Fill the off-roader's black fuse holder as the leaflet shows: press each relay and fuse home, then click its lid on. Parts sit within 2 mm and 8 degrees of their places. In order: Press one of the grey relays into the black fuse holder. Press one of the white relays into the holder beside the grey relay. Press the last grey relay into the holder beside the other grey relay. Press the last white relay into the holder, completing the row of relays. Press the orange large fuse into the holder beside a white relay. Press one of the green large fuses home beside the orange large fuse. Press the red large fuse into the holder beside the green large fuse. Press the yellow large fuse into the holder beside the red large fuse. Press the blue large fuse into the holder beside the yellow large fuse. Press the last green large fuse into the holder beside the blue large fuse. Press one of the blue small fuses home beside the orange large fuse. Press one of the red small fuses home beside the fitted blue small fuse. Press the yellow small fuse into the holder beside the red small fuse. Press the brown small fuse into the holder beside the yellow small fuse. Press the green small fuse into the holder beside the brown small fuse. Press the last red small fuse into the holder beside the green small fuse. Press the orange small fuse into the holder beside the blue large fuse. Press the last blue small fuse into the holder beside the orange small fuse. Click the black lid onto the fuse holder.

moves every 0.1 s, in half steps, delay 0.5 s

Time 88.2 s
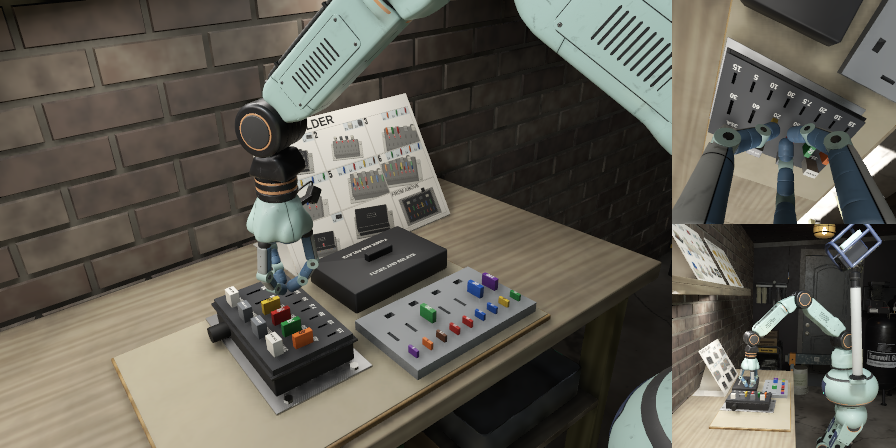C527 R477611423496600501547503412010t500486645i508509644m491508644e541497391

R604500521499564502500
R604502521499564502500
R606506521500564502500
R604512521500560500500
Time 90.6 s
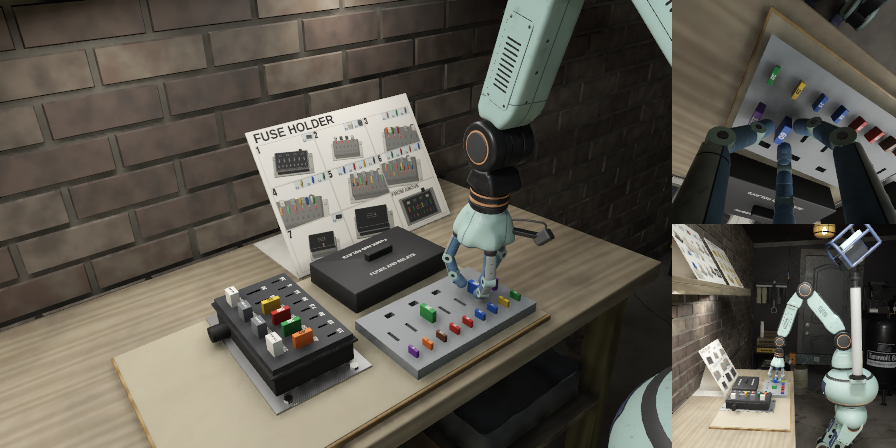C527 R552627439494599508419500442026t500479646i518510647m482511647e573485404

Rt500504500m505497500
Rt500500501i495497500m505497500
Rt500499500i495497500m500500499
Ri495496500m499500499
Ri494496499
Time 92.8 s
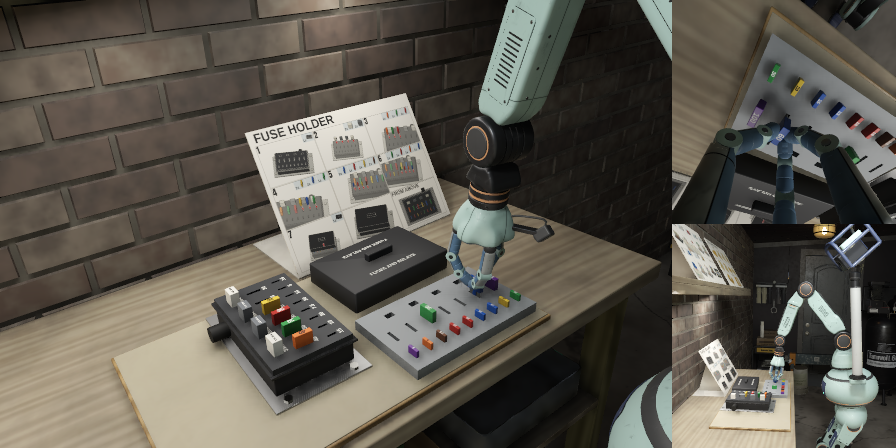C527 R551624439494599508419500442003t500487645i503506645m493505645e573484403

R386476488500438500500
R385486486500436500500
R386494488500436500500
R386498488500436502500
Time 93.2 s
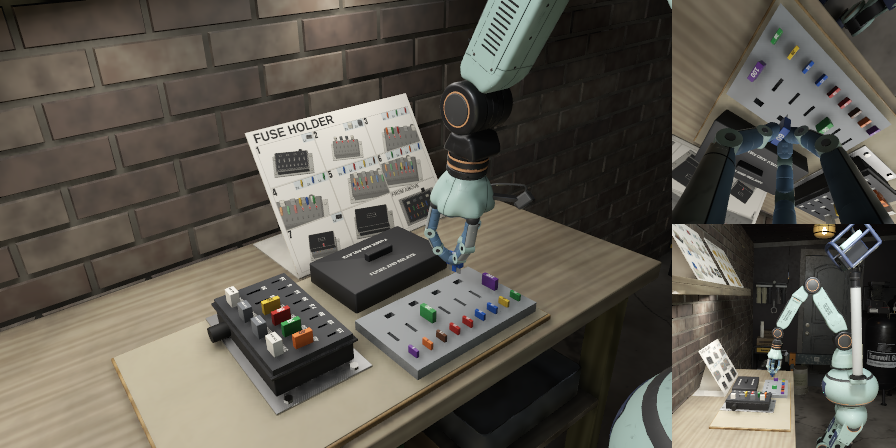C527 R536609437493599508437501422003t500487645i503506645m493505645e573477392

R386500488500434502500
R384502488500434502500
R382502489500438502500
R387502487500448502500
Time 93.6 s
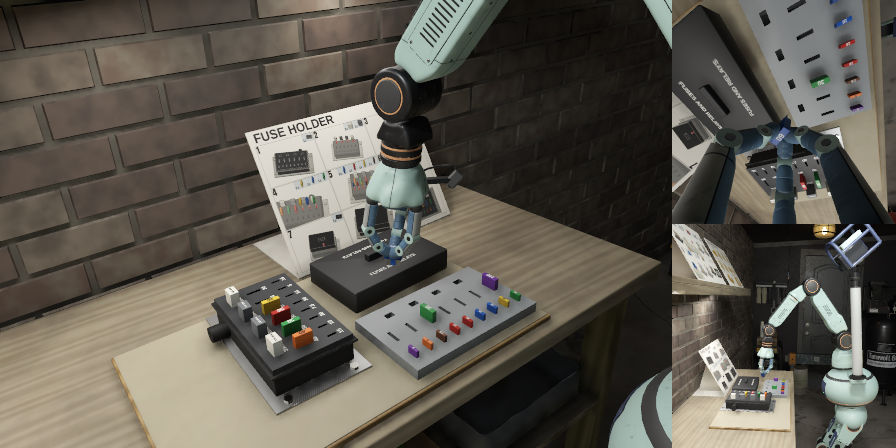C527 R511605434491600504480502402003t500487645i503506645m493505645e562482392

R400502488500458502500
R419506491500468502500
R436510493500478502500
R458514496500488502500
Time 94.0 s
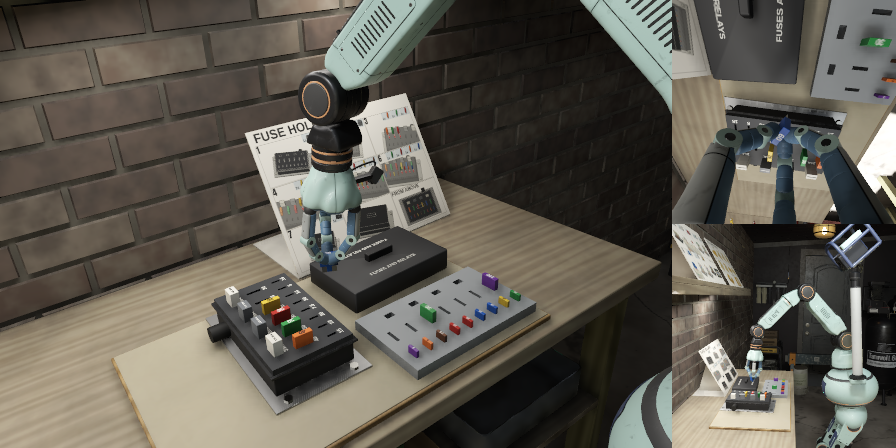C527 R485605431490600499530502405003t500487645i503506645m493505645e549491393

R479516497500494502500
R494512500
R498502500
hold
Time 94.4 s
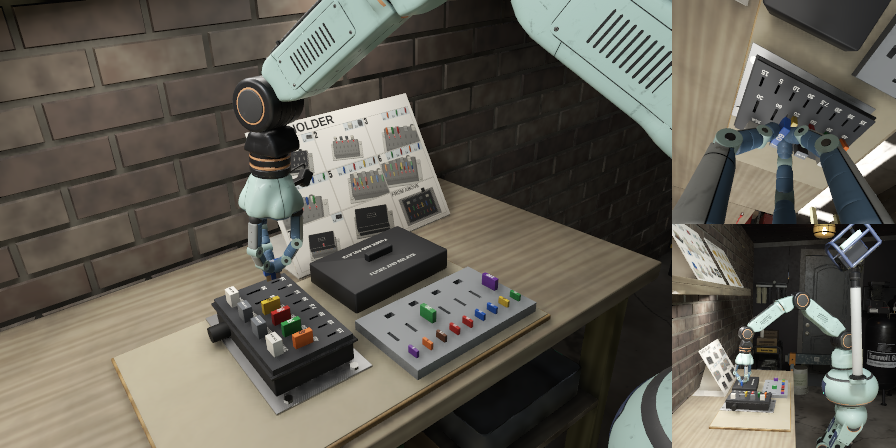C527 R468606429490600497552503414003t500487645i503506645m493505645e540500393

R500500500
R500502500498498500500
R502512501497498503500
R505524505493496506500
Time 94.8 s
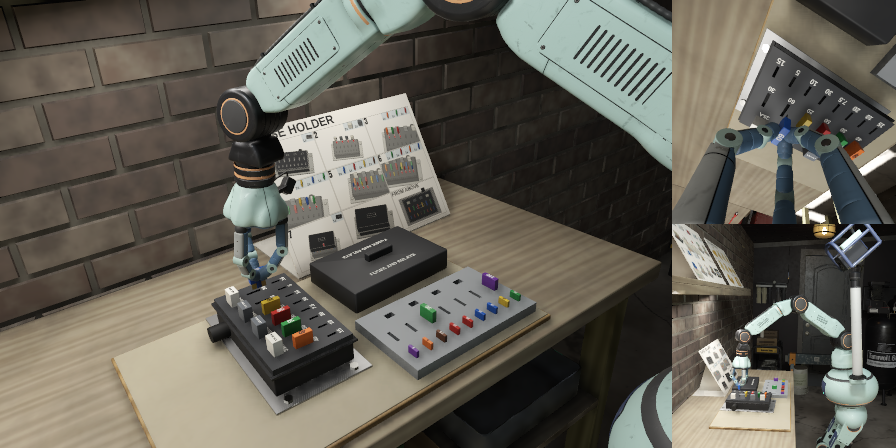C527 R464608428490599497555503417003t500487645i503506645m493505645e536505394

R505528503
R502526501
R500520498
R500514498
R500512500
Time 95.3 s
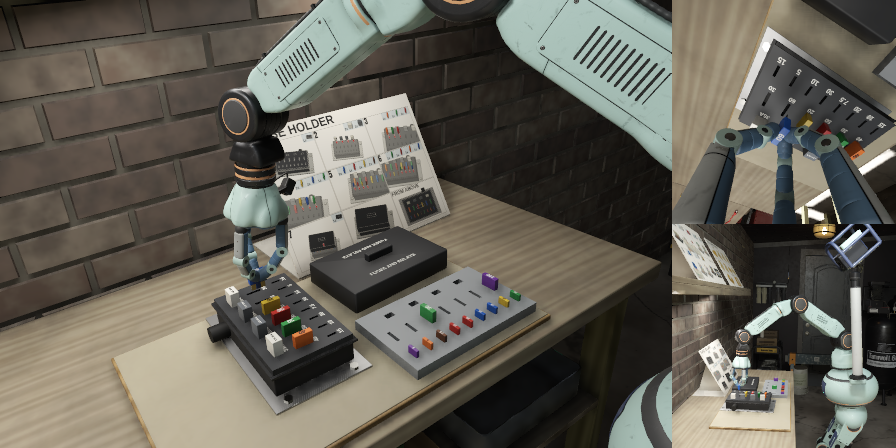C527 R464610428488599495556502417003t500487645i503506645m493505645e536506395

R500514500
R500518500
R500522500
R500522500
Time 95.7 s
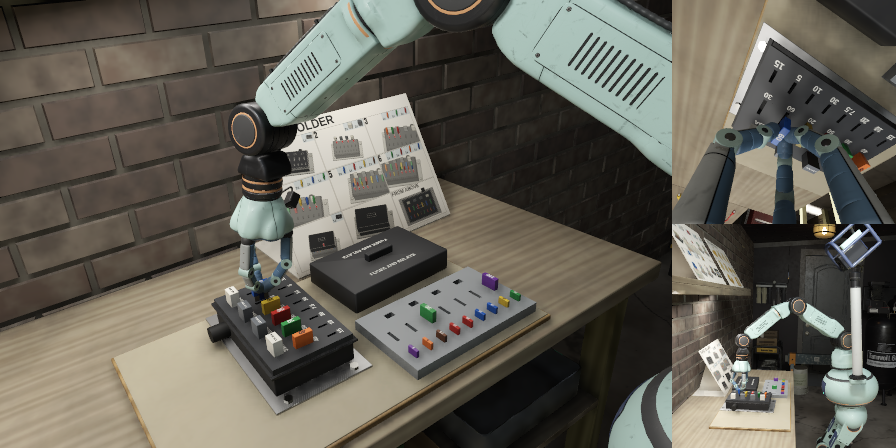C527 R464615429487599493557502418003t500487645i503506645m493505645e536507396

R500526500
R500524500
R500516500
R500506500
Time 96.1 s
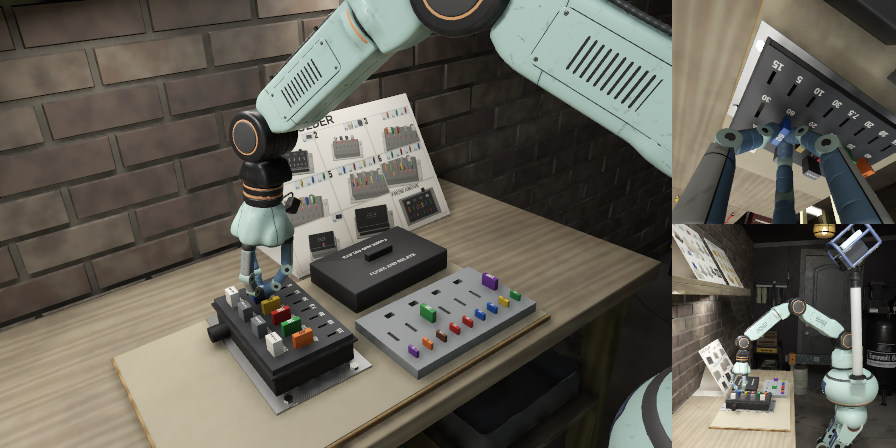C527 R464618429487599493557502418003t500487645i503506645m493505645e535509397

R500498500
R500496500
hold
hold
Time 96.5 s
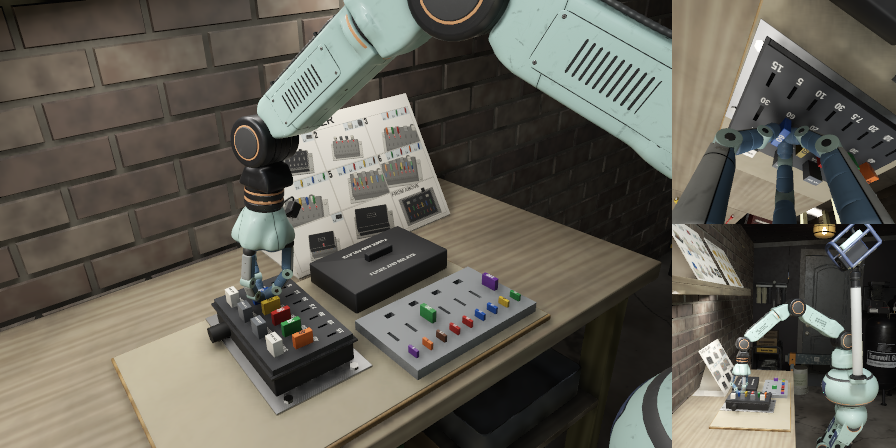C527 R464619429487599494557502418003t500487645i502506645m493506645e535510397

Rt500514493i483488487m517489488
Rt500501500i499500500m501500500
Rt500498500i502501500m498501500
Rt500497499i503501499m497501499
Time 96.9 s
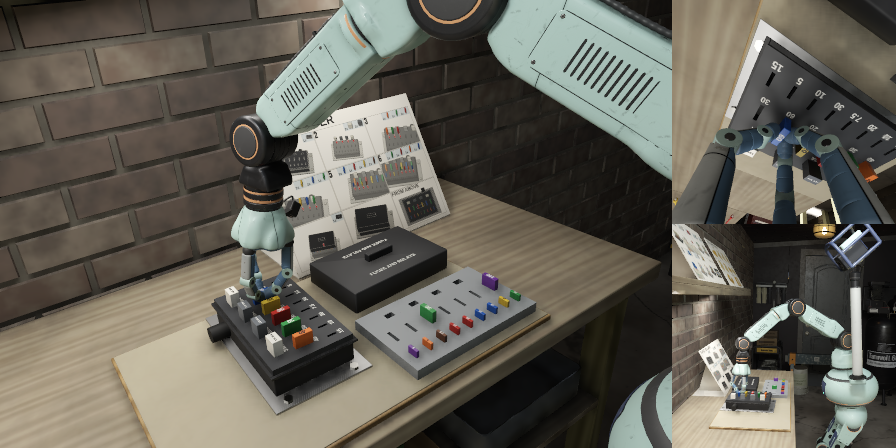C527 R464619429487599493557502418003t500487645i503506645m493505645e535509397

Rt500498499
Rm499500500
hold
Rt500503500
R500490500
R500472500
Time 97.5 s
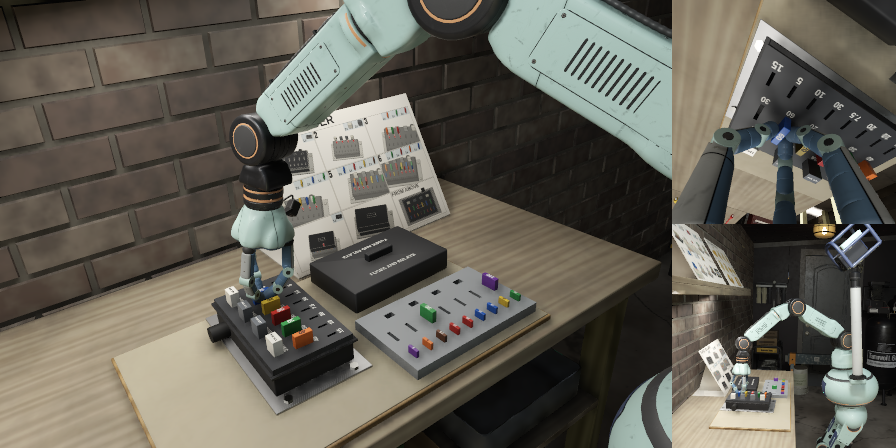C527 R464618429487599493557502418009t500484646i505508646m491507645e535509397

R518462498500510500500i500499500
R552466495500524498500i506502501m498501500
R579476495500542498500t500498501i507502501m497501501
R595490493500556498500t500497501i507501501m496501501
R597498490500564498500t500497501
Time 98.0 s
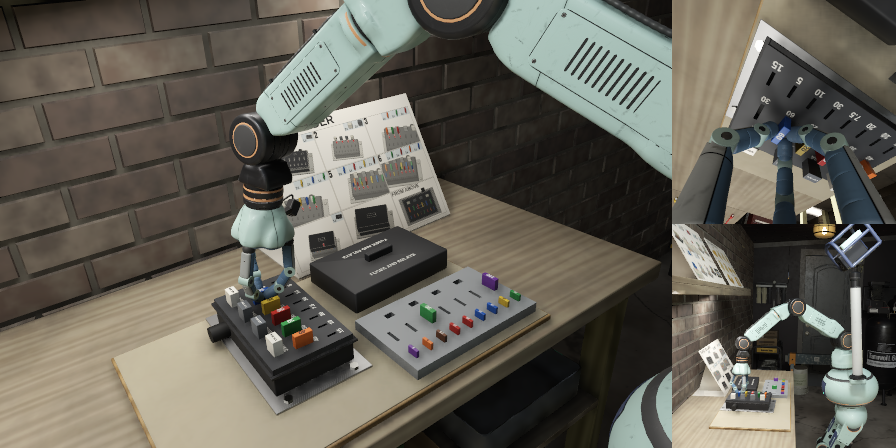C527 R464617429487599493557502418010t500485645i506508645m489508645e536508396

R592500489500568498500
R586500491499566496500i502500500
R584500491499566496500i501500500
R585502493499568496500
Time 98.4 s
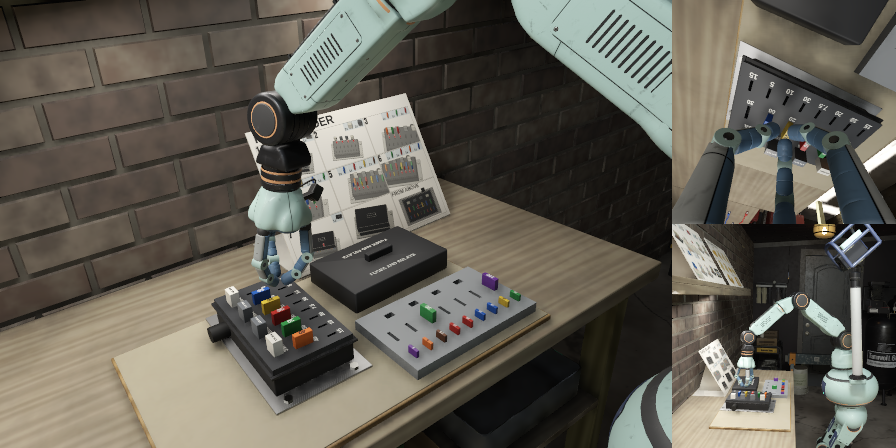C527 R477610428486599496536502407013t500485645i511509646m488508646e545495394

R585506493497566497500
R587512493498566499500
R589520492500564498500
R582528492500556498500
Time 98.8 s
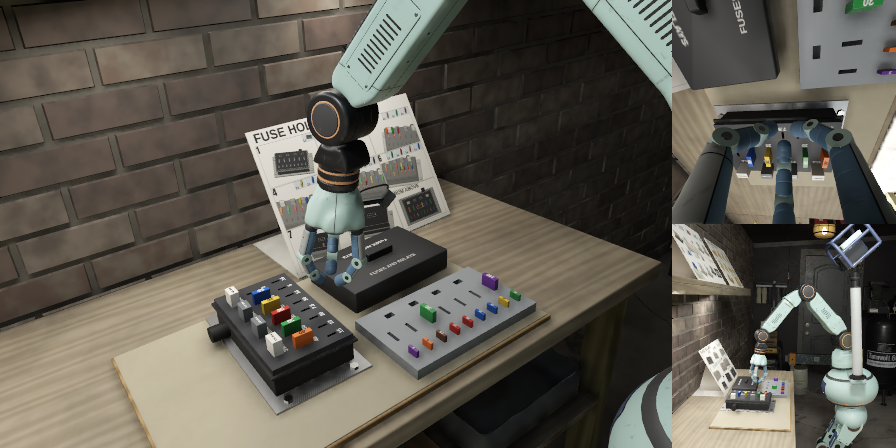C527 R495610426487599502492501400018t500483646i514509646m486508646e553487391

R565534494498542499500
R541534498500526498500
R520532497500516498500
R508524498
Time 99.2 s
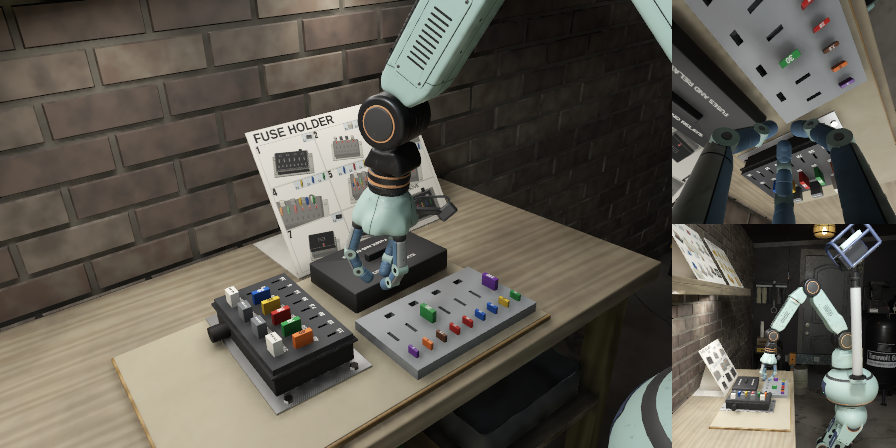C527 R514612425490599506445500417018t500483646i515509646m485508646e562481389

hold
hold
hold
R502512501t500496500i503502500m496502500
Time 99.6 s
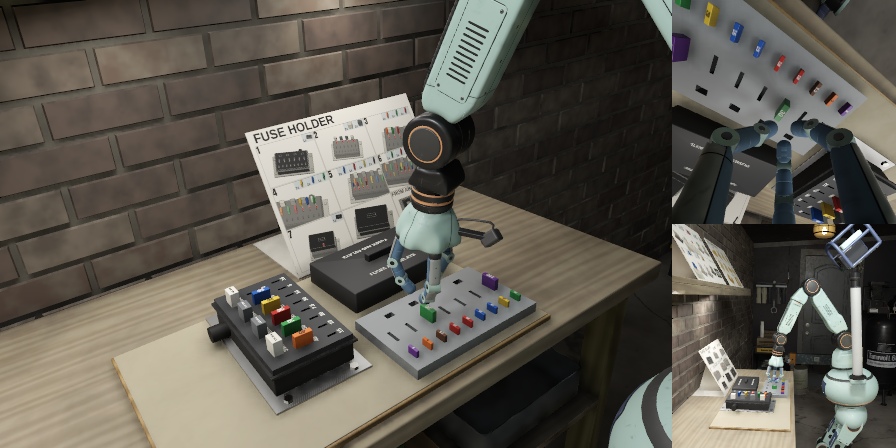C527 R528619424493599509421500439018t500483646i515509646m485508646e564481391

R502524501500502500500
R502524501i503501500
R500518500
R500510500
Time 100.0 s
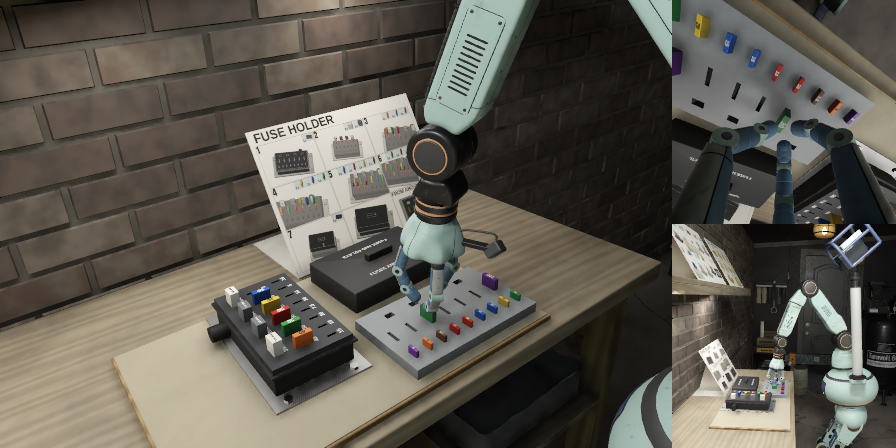C527 R529622423494599508419500442018t500483646i515509646m485508646e563482393

hold
hold
Rt500504500i496498500m504498500
hold
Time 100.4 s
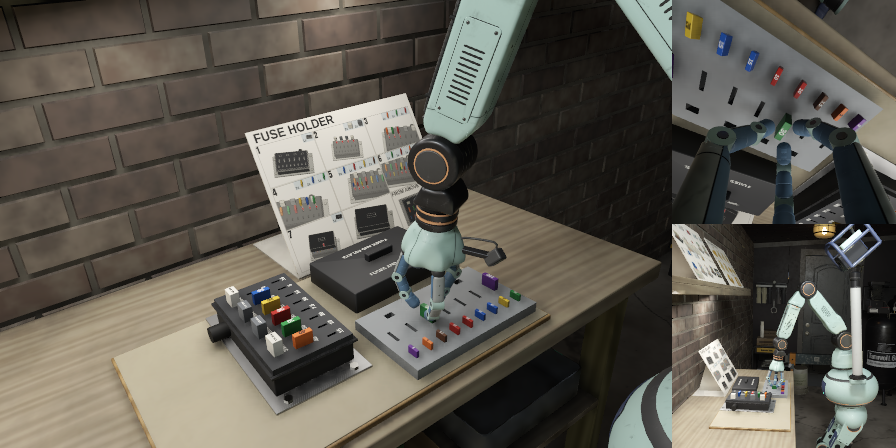C527 R530626424494599508418500443025t500479646i518510646m482510646e560485395

Rt500504500i496498500
Rt500504500i496498500m504498500
Rt500504500i496498500m504498500
Rt500504500i496497500m504498500
Rt500499500i500499500m504497500
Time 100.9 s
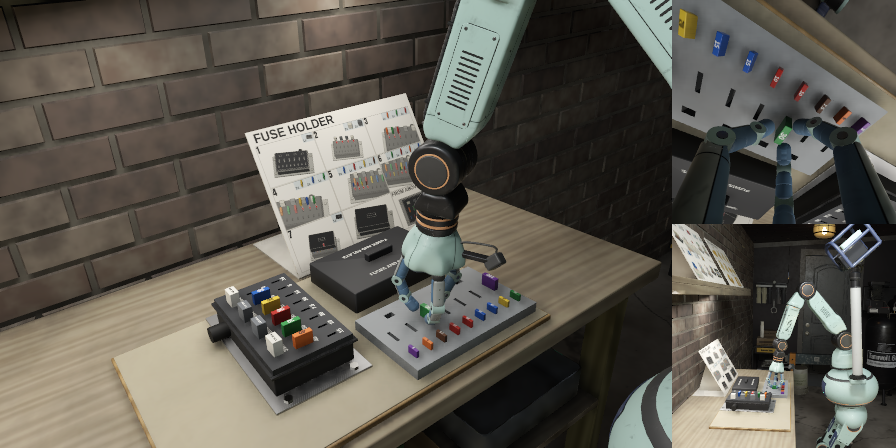C527 R530627424494599509418500443025t500480646i518510646m482510646e560485396

Rm504497500
Rm505496500
Rm503498500
Rt500512494i486492492m513492491
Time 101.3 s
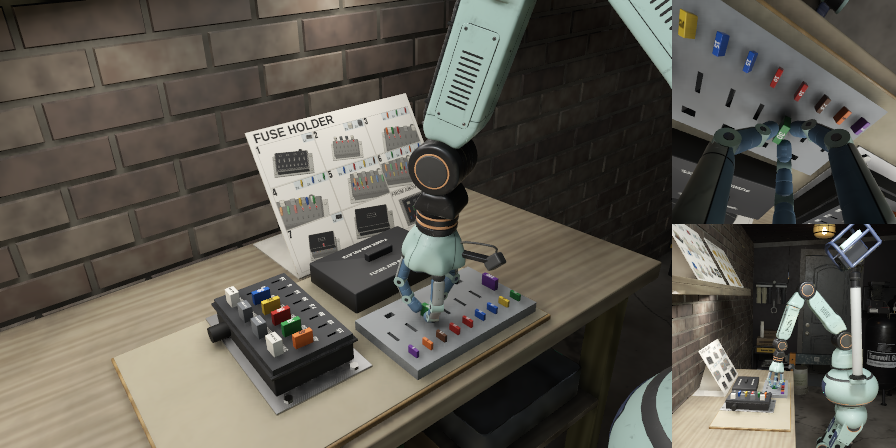C527 R530626424494599509418500443014t500485647i512508647m487508647e560485396

Rt500524487i473485480m525485479
Rt500530481i467481471m531480469
hold
hold
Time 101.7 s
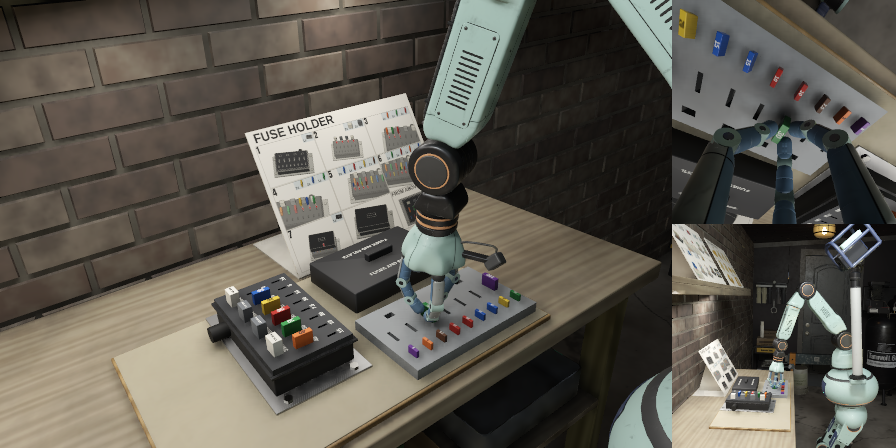C527 R530626424494599509418500443012t500483647i513507647m491506648e560485396

hold
hold
hold
R500496500
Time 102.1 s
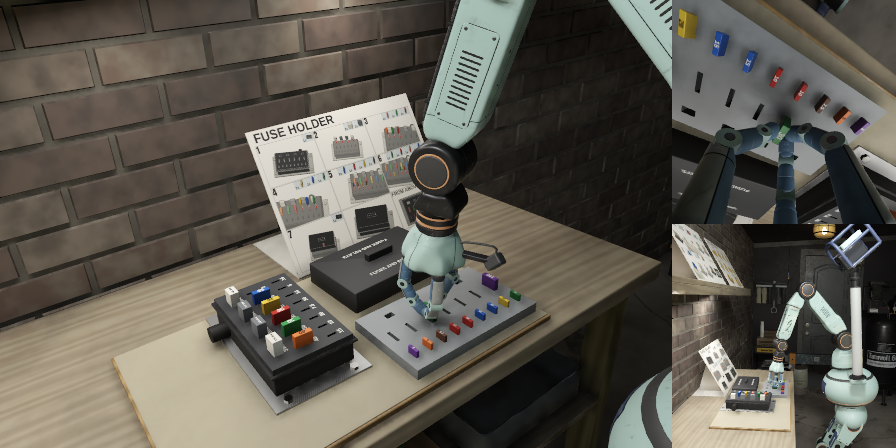C527 R530627424494599509418500443003t500487645i506506644m496506645e560485396

R500480500
R496462501500496500500
R478442503500484500500
R456430507502468500500
R427434514502450500500
R404448518500438498500
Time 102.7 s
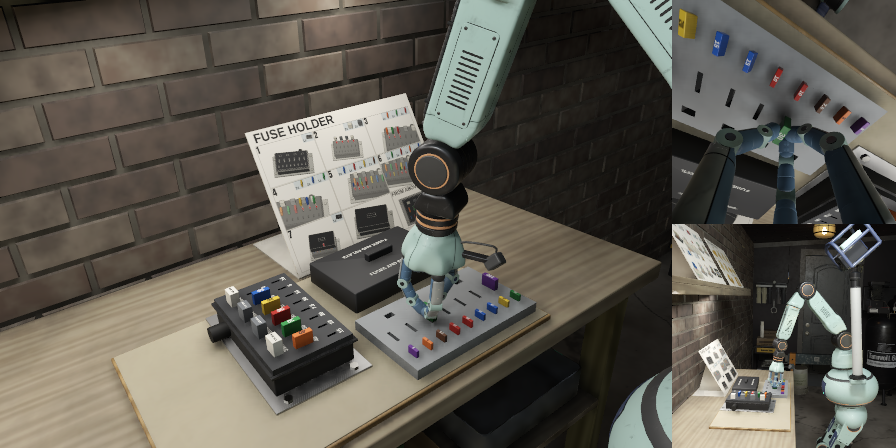C527 R529626424494599508418500443003t500487645i506506644m496506645e560485395

R398468520500434498500
R400480519500432500500
R401488517500430500500
R405496516502432501500
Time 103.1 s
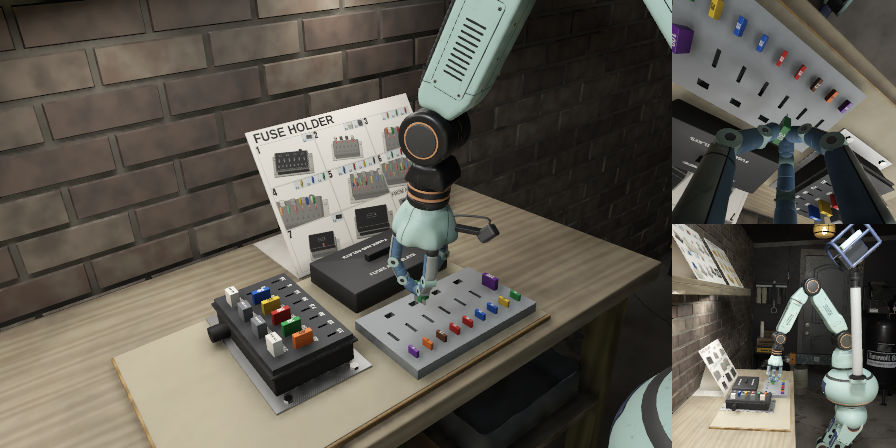C527 R523612425492599508430501429003t500487645i506506644m496506645e565479388

R402500519502432501500
R400500519500432502500
R395500518500436502500
R400502519502442501500
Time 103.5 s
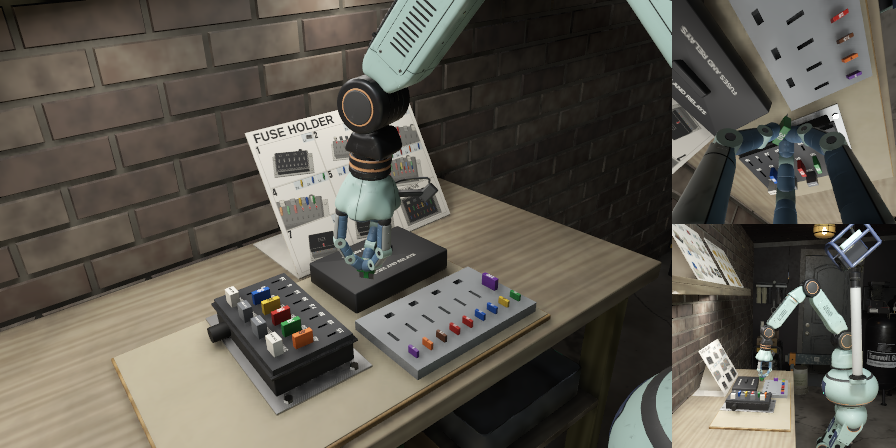C527 R500606429491600504473501404003t500487645i506506644m496506645e556485390

R413506516502454501500
R433510511500470502500
R457514509500482502500
R475518506500490502500
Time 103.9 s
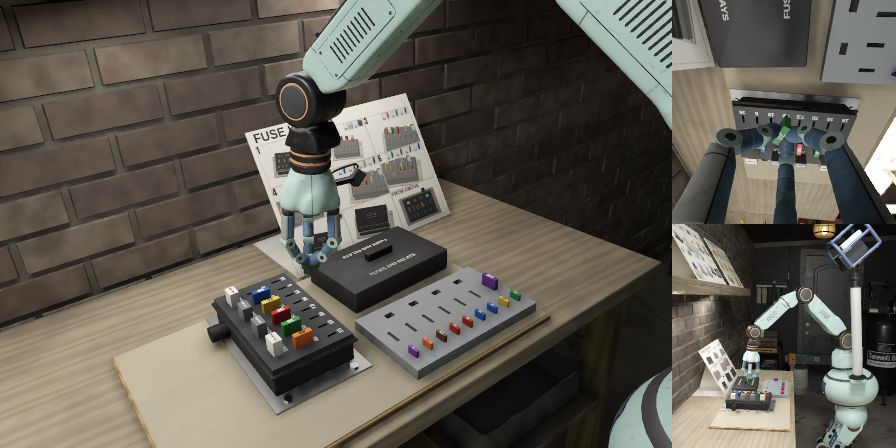C527 R481605432490599500519502402003t500487645i506506644m496506645e547493393

hold
hold
R500500500
R500500500500500502500
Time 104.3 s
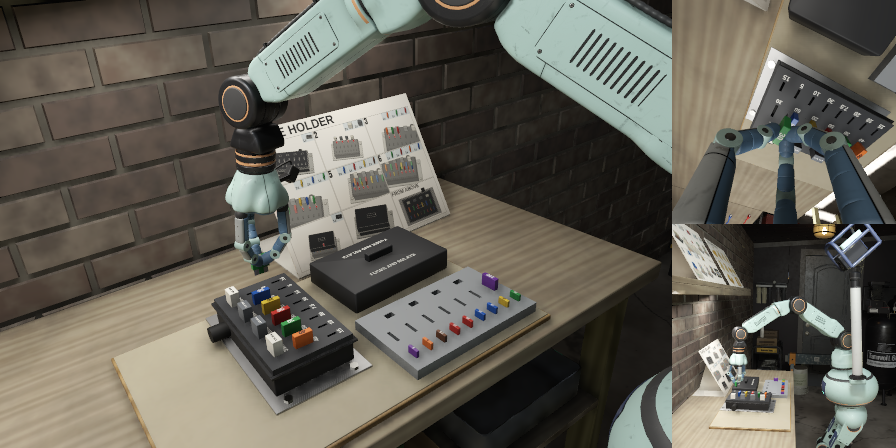C527 R461607435491600497553502415003t500487645i506506644m496506645e534510397

hold
hold
R500512500498500499500
R502524501496502499500
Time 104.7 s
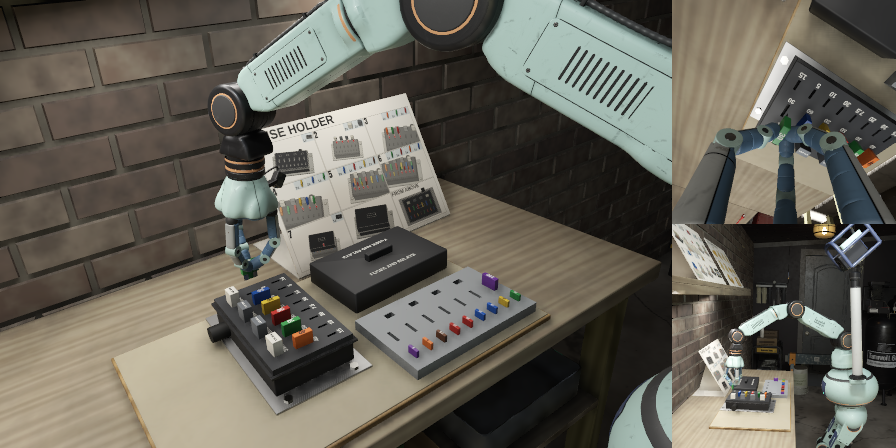C527 R459608435490599497555503417003t500487645i506506644m496506645e533512397

R502528501
R500526500498500500500
R500520500
R500514500
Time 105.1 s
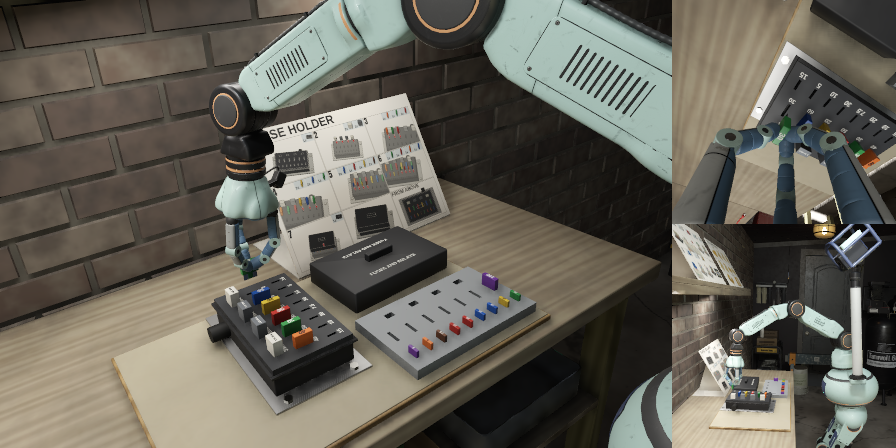C527 R459609435489599497555503417003t500487645i506506644m496506645e533512398

R500514500
R500516500
R500518500
R500520500
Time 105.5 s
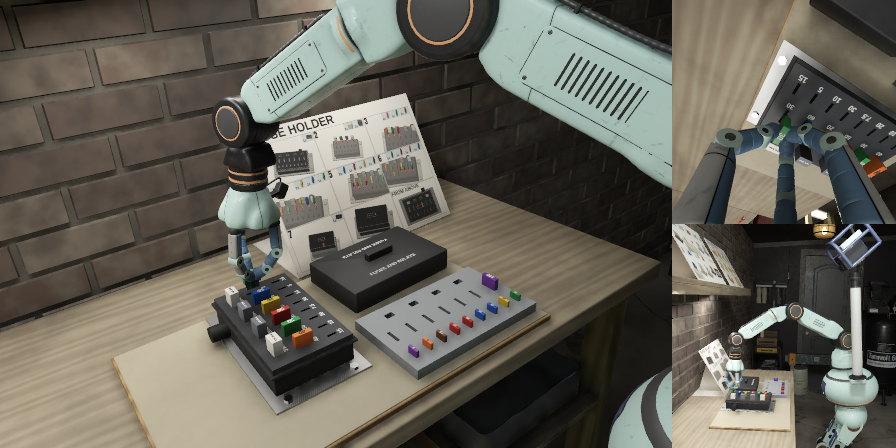C527 R459614435490599495555501416003t500487645i506506644m496506645e532515399

R500522500
R500526500t500526483
R500524500
R502516500
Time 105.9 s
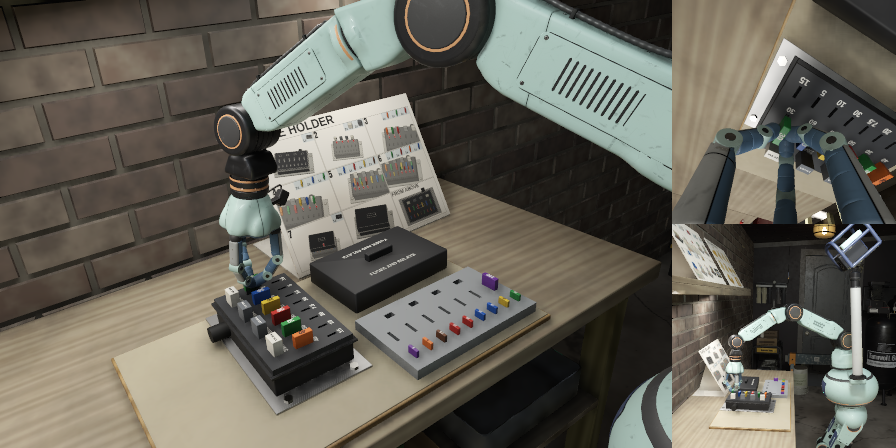C527 R459617436490599495555501416003t500487645i506506644m496506645e532516399

R502508500
R500498500
R500496500
hold
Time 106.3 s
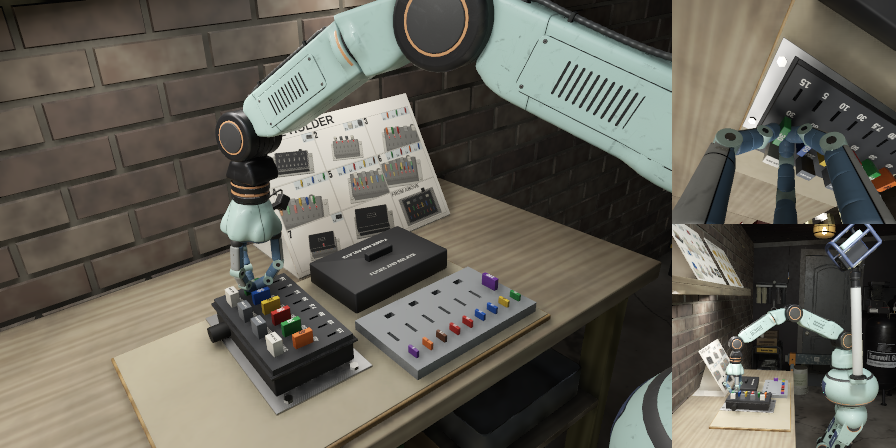C527 R459619436489599495555501416003t500488645i506506644m496506644e531517399

hold
hold
Rt500520488i478485481m523484480
Rt500507497i492494495m509494495
